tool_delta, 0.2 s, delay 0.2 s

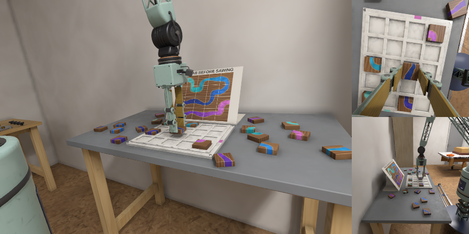R -18 215 704, 0 100 0, -50 1 -86, 50. Base. Camera 1102, -3 25 97, 99 11 0

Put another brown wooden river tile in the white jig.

R500500508499500500491 B500500500
